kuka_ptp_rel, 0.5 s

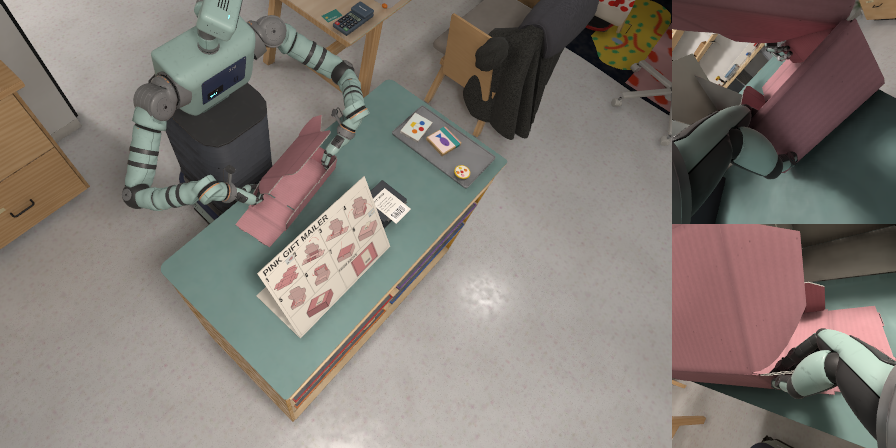R joints 32 51 -6 120 107 -88 94, 467 -150 879, -31 81 -50, 90 8 -43, 0, tips 10 34 104, 17 40 104, 3 49 105. L joints 57 44 -26 97 114 -90 -7, 540 108 850, -1 -15 -99, -19 97 -14, 13, tips 12 -34 102, 18 -59 105, 3 -60 104. Torso joints 152. Base. Camera 1184 -609 2239, -29 36 -89, 71 70 5

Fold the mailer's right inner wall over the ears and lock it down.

R: GRIP(0.2)
L: PTP_REL {A1 -0.97, A2 -0.02, A3 0.19, A4 -0.28, A5 -0.27, A6 0.32, A7 -1.20}
L: GRIP(0.2)
